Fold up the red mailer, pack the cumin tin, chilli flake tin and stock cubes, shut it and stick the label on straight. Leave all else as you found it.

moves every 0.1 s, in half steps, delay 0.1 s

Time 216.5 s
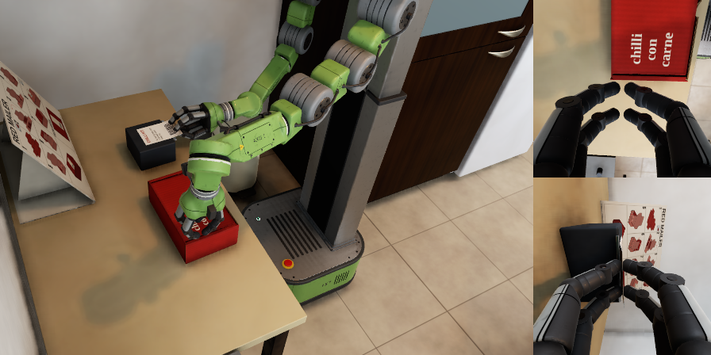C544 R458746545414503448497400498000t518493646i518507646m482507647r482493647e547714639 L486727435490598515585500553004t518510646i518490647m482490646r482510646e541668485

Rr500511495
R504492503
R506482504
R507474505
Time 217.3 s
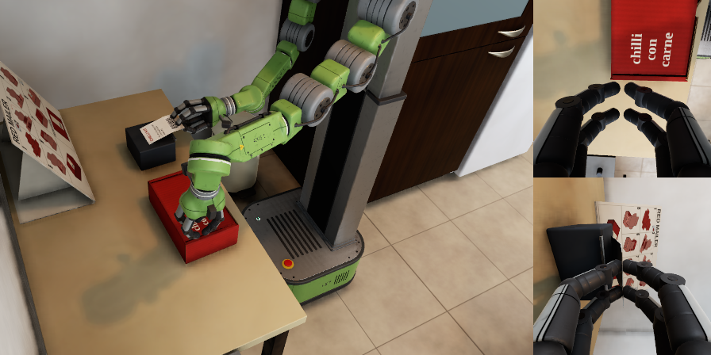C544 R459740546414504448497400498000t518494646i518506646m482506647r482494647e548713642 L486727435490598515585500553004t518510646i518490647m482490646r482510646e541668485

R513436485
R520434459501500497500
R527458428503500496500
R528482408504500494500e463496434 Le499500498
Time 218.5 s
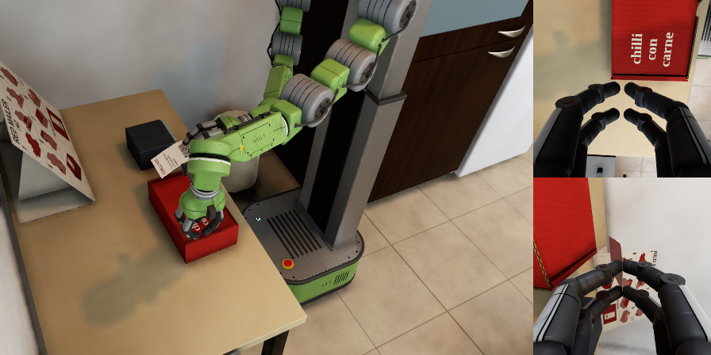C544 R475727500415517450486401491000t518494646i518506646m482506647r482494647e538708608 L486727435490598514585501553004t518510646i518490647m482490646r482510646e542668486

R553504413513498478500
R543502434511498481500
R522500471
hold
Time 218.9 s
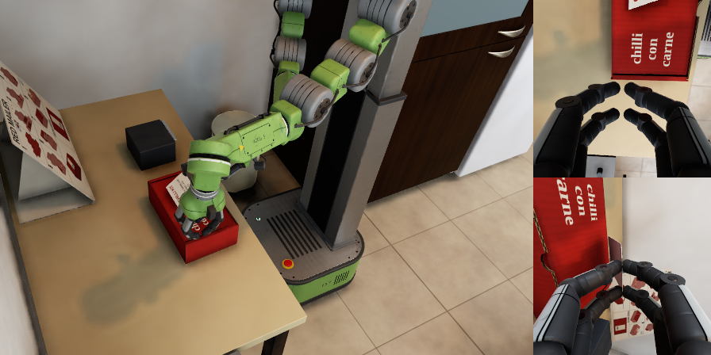C544 R486729482419533451472405483000t518494646i518506646m482506647r482494647e539701589 L486727435490598515585500553004t518510646i518490647m482490646r482510646e542668486

R500498504499500498500
hold
hold
R498510501503500496500 L484498535496500497500
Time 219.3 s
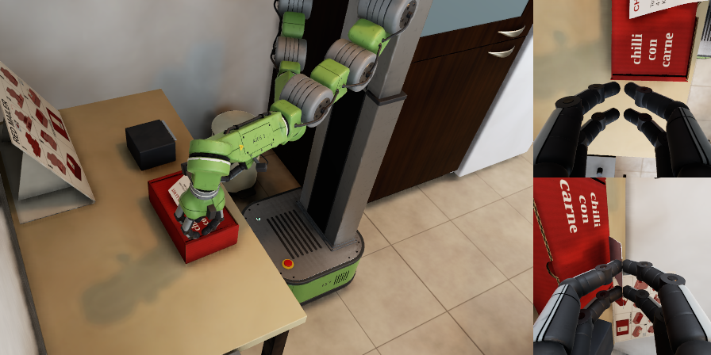C544 R486729481419534451471406482000t518494646i518506646m482506647r482494647e539701588 L486727435490598515585500553004t518510646i518490647m482490646r482510646e541668486

R495520498504500494500 L467498568493500495500
R492524502503500492500 L457498584490502494500
R493524504503500492500 L457496584491502496500
R496524502 L457498584493500495500
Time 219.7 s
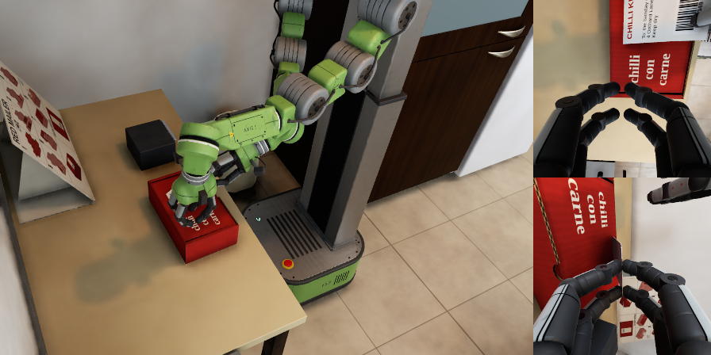C544 R485733480421538452467408480000t518494646i518506646m482506647r482494647e539700587 L480727446493599510585500552004t518510646i518490647m482490646r482510646e539672494

R500522500501500497500 L458500581493500495500
R501516502 L461506578493500495500
L465518573493500495500
R501498502 L478544554494500496500
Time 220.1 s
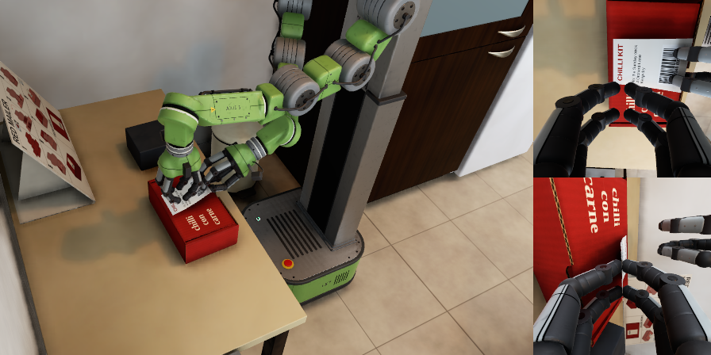C544 R485738480422541453465409479000t518494646i518506646m482506647r482494647e538700586 L471727463497600504585500552004t518510646i518490647m482490646r482510646e535674504

L495566530
L502556513
L503534505
L504522503
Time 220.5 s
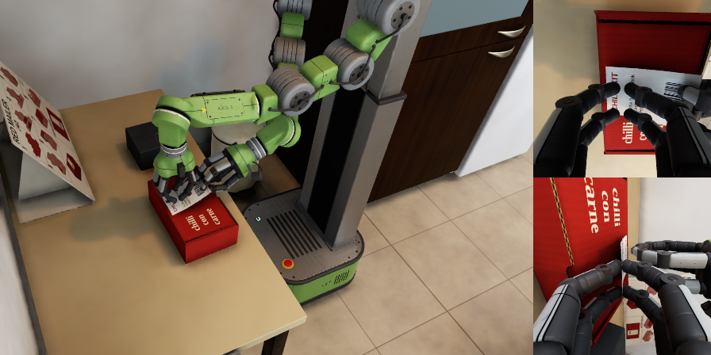C544 R485738480422541453465409479000t518494646i518506646m482506647r482494647e538700586 L468739470499600502585500552004t518510646i518490647m482490646r482510646e535679509

L504522503
L502522504
L502520504
L505518506m500499501
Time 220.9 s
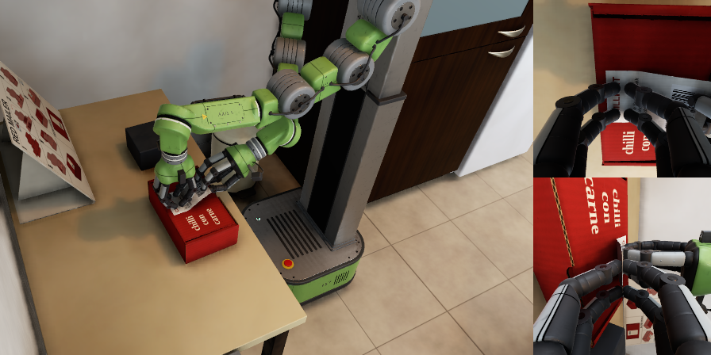C544 R485738480422541453465409479000t518494646i518506646m482506647r482494647e538700586 L468743470499600501585501552003t518510646i518490646m482491646r482510646e535681509

Rm500491496
Lm500498502r500500501
hold
Lt500501500i500499501
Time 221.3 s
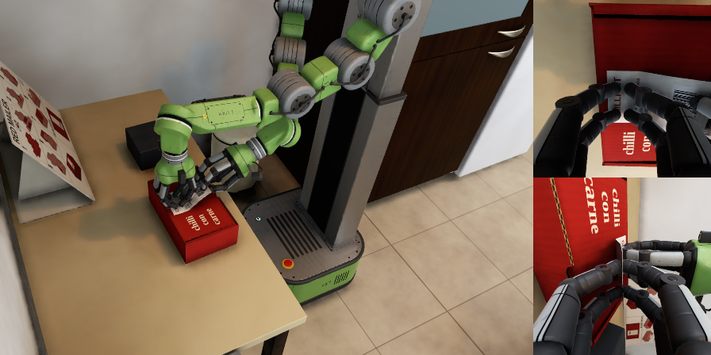C544 R485738480422541453465409479000t519494646i518506646m482506647r482494647e538700586 L468743470498600501585501552003t518509646i518490646m482491645r482510646e535681509

Lm500497502
Rt500504498i500495497m500493497r500508496 Lt500501501r500500502
Rt500501499i500498499m500498499r500503499
Rt500499500i500501500m500501500r500499500 Lm500496503
Rt500499500i500501500m500501500 Li500499501
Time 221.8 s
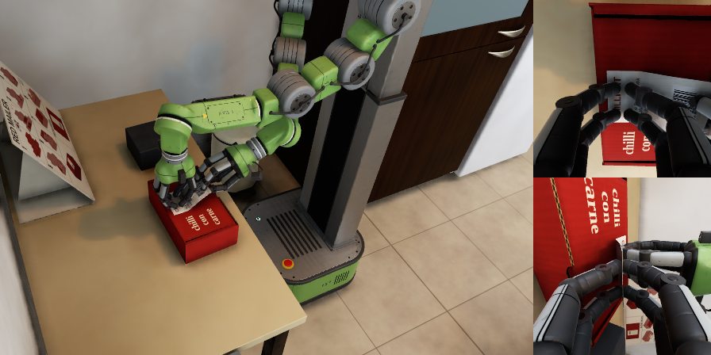C544 R485738480422541453465409479000t519494646i518507646m482507647r482494647e538700586 L468743470498600500585501552003t518510647i518490646m482491646r482510646e535681509

Rt500498500i500502500m500502500r500498500
Rt500498500i500503500m500503500r500497500 Li500499501m500496502
Rt500494500i500506501m500507500r500493500
Rt500487500i500512501m500512500r500486499 Lt500500499m500495502
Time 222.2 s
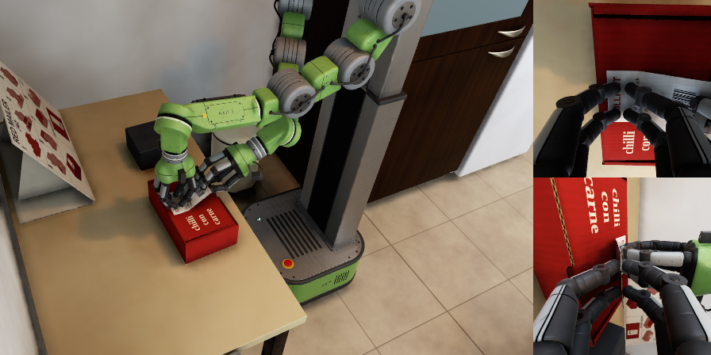C544 R485737480422541453465409479002t519491646i518508646m482509647r482491647e538700586 L468743470498600500585501552004t518510647i518490647m482491646r482509647e535681509

Rt500485500r500485499
Rt500487500r500487499
Rt500491500r500492499 Lr500501501
Rt500496500i500498499m500498499r500496499 Lm500494502
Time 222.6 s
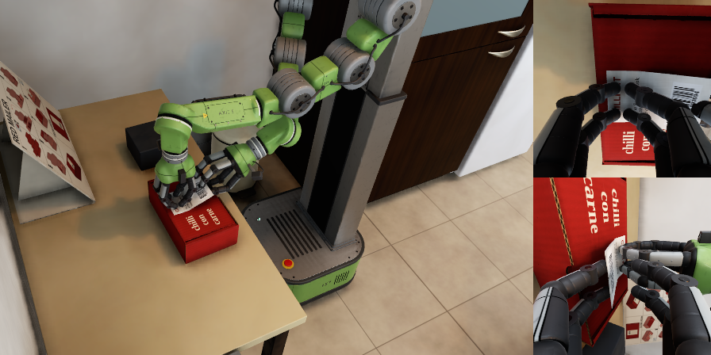C544 R485737480422540453465409480027t519476646i518519647m482520647r482478646e538700586 L468743470498600500585501552004t518510646i518490647m482491646r482509647e535681509

Rt500506499i500492498m500492498r500505499 Lr500502501
Rt500511498i500488496m500488496r500509498 Lt500500501
Rr500509499
Rt500505499 Li500498501
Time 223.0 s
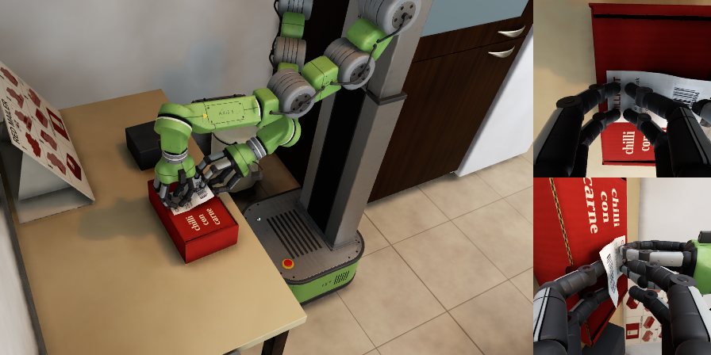C544 R485738480422541453465409479019t519478645i518513645m482514645r482481645e538700586 L468743470498600500585501552004t518510646i518490647m482491646r482509646e535681509

Rt500502500i500499500m500499500 Lm500493503
Rt500500501i500501502m500501502r500500501
Rt500499501i500503502m500503502r500498501
R500494500
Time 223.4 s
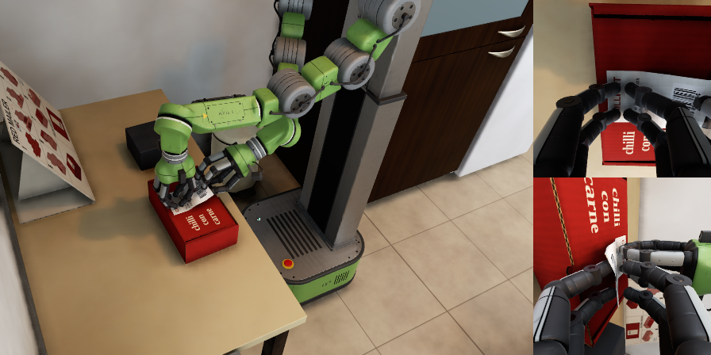C544 R485738480422541453465409479011t519483645i518509644m482509644r482486645e538700586 L468743470498600500585501552003t518510647i518490647m482491646r482509646e535681509

R500490500i500502501m500502501 Lt500500499m500492503r500502501
hold
Ri500502501m500502501 Lr500503501
R501498502t500500501
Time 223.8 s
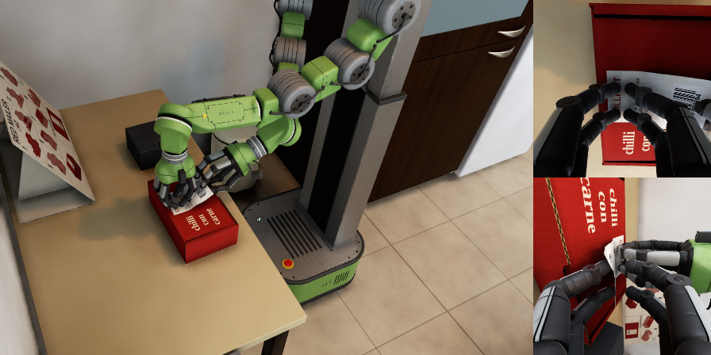C544 R485736480422541453465409479015t518481646i518511645m482512645r482483646e538700586 L468743470498600500585501552003t518510646i518490646m482491646r482510646e535681509

Lt500500501
Lm500491504r500502502
Rr500501500 Li500497502
Lm500490504
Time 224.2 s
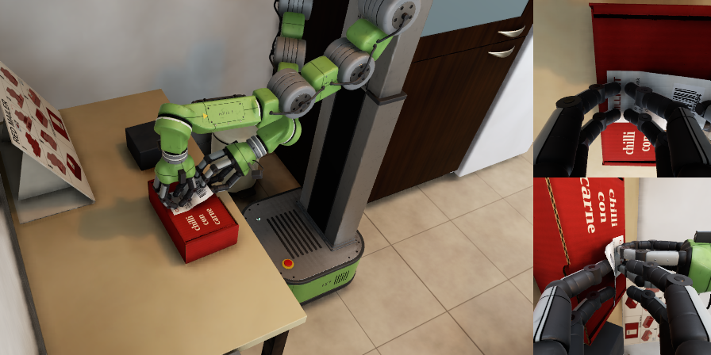C544 R485736480422541453465409479015t518481647i518513646m482513646r482483646e538700586 L468743470498600500585501552003t518510647i518491646m482491646r482510646e535681509

Lr500503502
Li500497501
hold
hold
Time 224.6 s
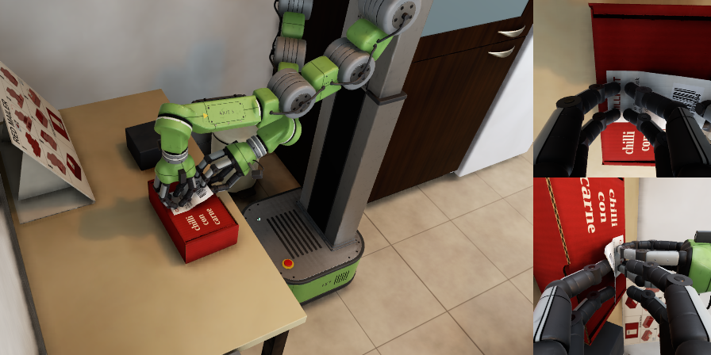C544 R485736480422541453465409479016t518481647i518513646m482513646r482483647e538700586 L468743470498600500585501552004t518510647i518490647m482491646r482509647e535681509

Lm500490504r500504502
R497500499
hold
Lm500489504
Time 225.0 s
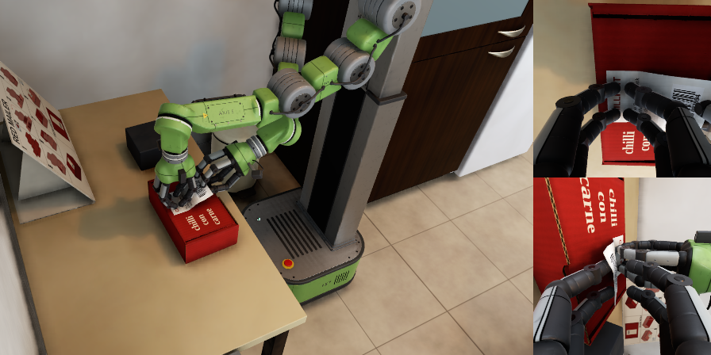C544 R485736480422541453465409479016t518481647i518513646m482513646r482483646e538700586 L468743470498600500585501552004t518510647i518490647m482491646r482509647e535681509

Lr500505502
hold
hold
R504500504 Lt500501499
R511498508
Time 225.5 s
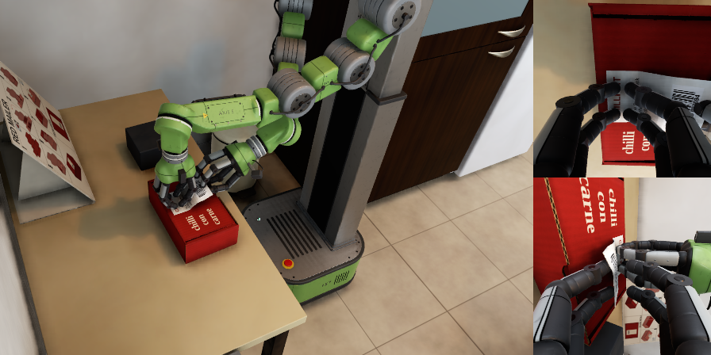C544 R485736480422541453465409479016t518481647i518513646m482513646r482483646e538700586 L468743470498600500585501552004t518510647i518490647m482491646r482509647e535681509

R513496509t500499500i500507501m500507501r500497500 Lm500488504
R514496511t500498500i500508501m500508501r500496500
R514498511 Lr500506501
R515496508
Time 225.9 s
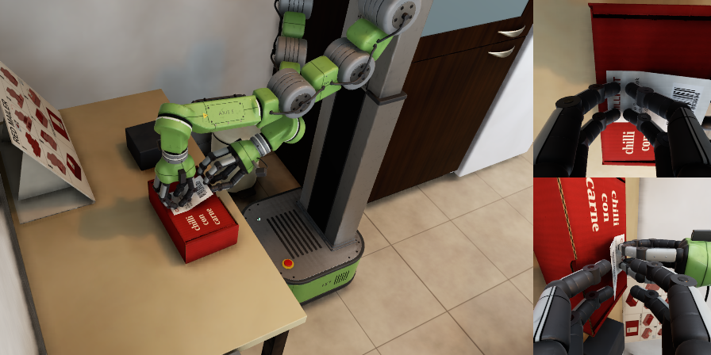C544 R488735482422541453465409479023t518479647i518519647m482519647r482480647e539701588 L468743470498600500585501552005t518511646i518490646m482491646r482509646e535681509

R519494511 Lt500499501r500506502
R523492515
R524492517 L504518504m500487505
R523492515 Li500497502r500504502e499512498
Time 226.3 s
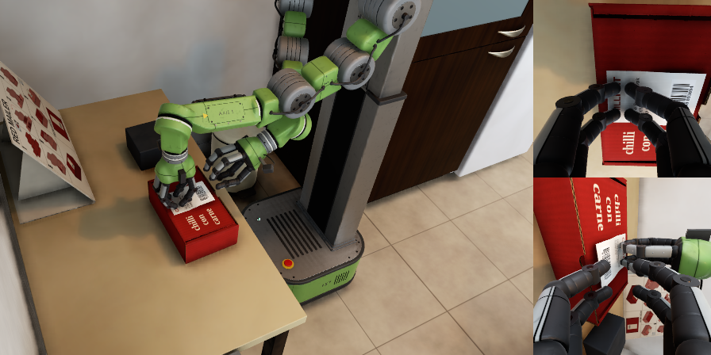C544 R492734485422541453465409479026t518479647i518521647m482521647r482479647e540702591 L468743470498600500585501552004t518510647i518490646m482491646r482511646e535681509

R513494509e504496507 Le502514499
Lm500487505
hold
Lr500503502
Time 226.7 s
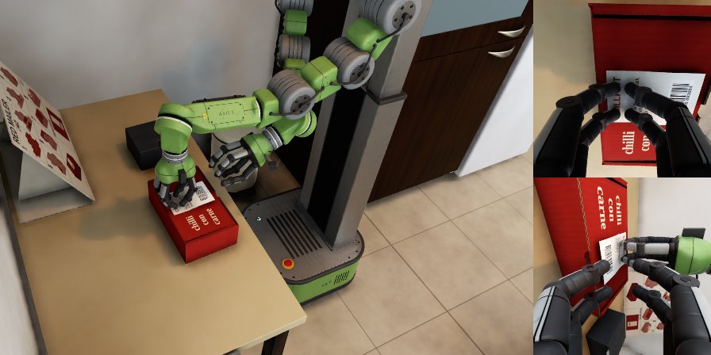C544 R495733486422541453465409479026t518479647i518521647m482521647r482479647e541701593 L468743470498600500585501552004t518510647i518490647m482491646r482511647e535682509

R498498505 L504518504t500503500i500494501m500484504r500505502
R491494536499500503500 L504506504t500508500i500488501m500477504r500512502
R484492566496500506500 L504494503t500513500i500481501m500470502r500519501
R478490582496500509500 L502482504i500482500m500470501r500519500
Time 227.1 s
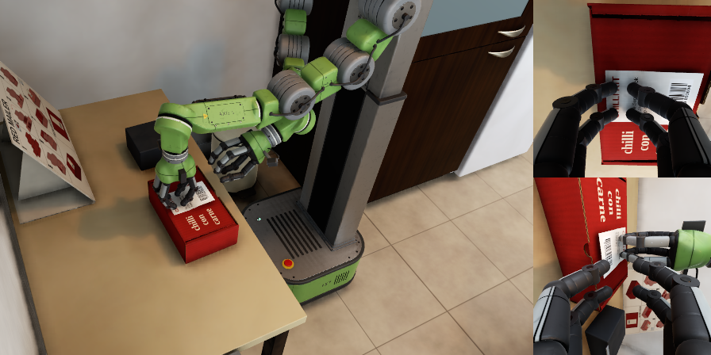C544 R494733491421540452466408480026t518479647i518521647m482521647r482479647e541702596 L468743470499600501585501552016t518515647i518483647m482484647r482517648e535682509

R478486587494500510500 L503474505i500494499m500478500r500507499
R479486589494500510500 L519472515i500502499m500505499r500498499
R481488588496502509500 L537480524i500505499m500515498r500494499
R482486585494502510500 L545490527i500504500m500516499
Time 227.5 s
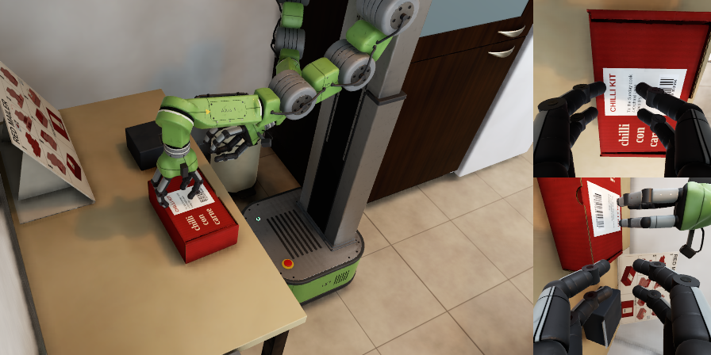C544 R489730509420533450471406483026t518479647i518521647m482521647r482479647e540707615 L470738471499600501585500552033t518523647i518474647m482464648r482527647e537682510

R482488580496502509500 L544498525m500509499
R487494551497502508500 L536514522
L527526518
L515528508
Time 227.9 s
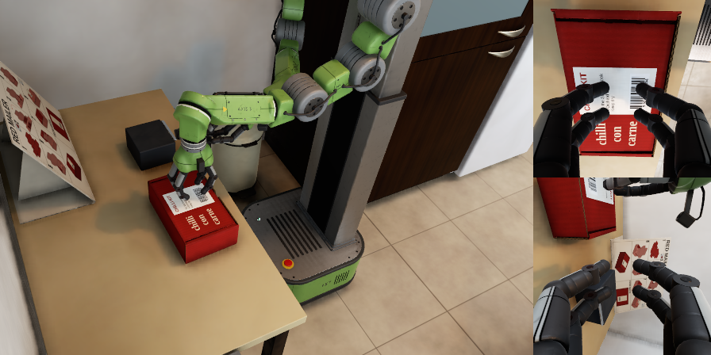C544 R486728522418528450476404486026t518479647i518521647m482521647r482479647e540707630 L479739477498600501585501552030t518523647i518477647m482476647r482523647e544687515

R502500499500500500500 L505522502
R503500501 L503518501
L502516504
hold
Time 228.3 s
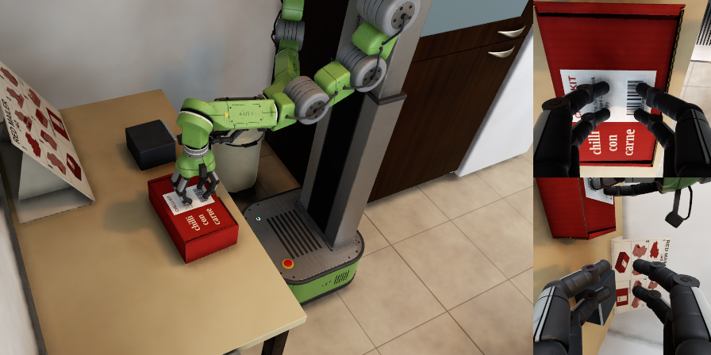C544 R485728521418528450476404486026t518479647i518521647m482521647r482479647e540708630 L479743477498600501585501552030t518523647i518477647m482478646r482523647e546690516

L504512504
hold
Lm500499501
Li500499500
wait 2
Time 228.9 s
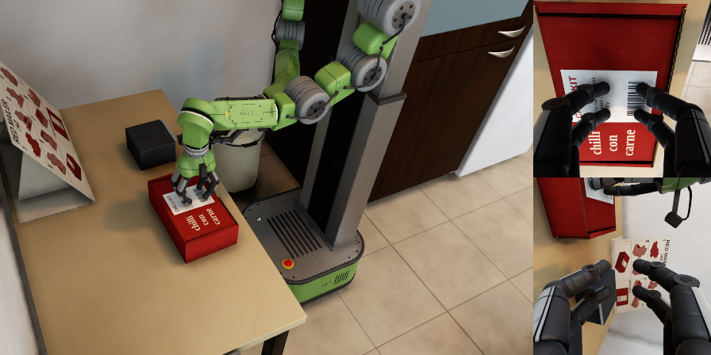C544 R486728522418527450476404486026t518479647i518521647m482521647r482479647e540708630 L479743477498600500585502552030t518523647i518478646m482478646r482523646e546690516

L504482504
L508454498m500498502
L522434469505500502500
L543434438509500504500m500501499
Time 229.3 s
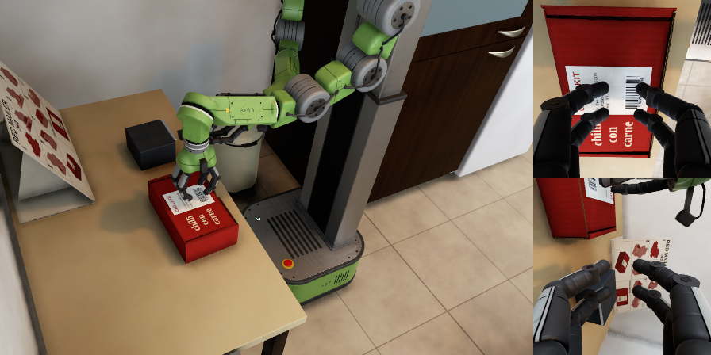C544 R485728521418528450476404486026t518479647i518521647m482521647r482479647e540708630 L480738476498600501586501552030t518523647i518477646m482476647r482523646e546688516

L553436422510500506500m500501499
L554436420509500504500
L550438421511500504500
L546442426509500504500
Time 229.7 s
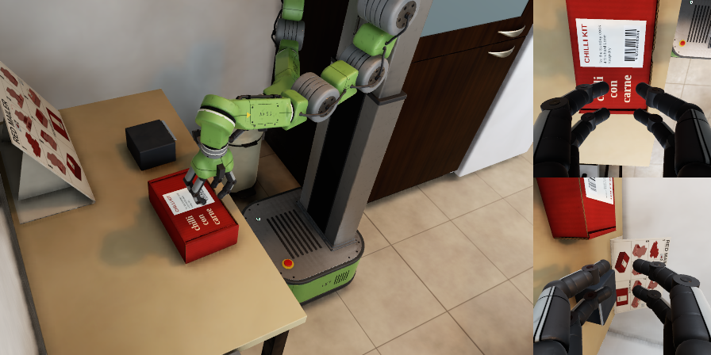C544 R486728521418527450476404486026t518479647i518521647m482521647r482479647e540708630 L491724460494599508585501552030t518523647i518477646m482477647r482523646e549681507

L531464455
L513486487
L502496504500500500500
R500498504
